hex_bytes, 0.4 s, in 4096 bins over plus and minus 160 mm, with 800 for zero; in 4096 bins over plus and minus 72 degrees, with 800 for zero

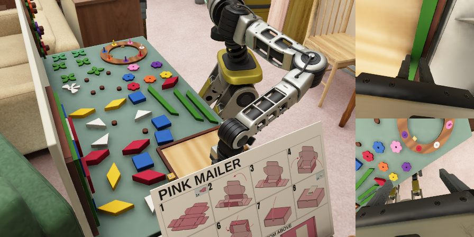R -150 480 1306, 0 100 0, -7 0 100, 110. L 139 698 514, 0 100 1, 45 1 -89, 21. Base. Camera 731, 0 65 76, 100 0 0

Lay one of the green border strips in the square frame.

8008008008008008000007FF808822800800800AD5800800800
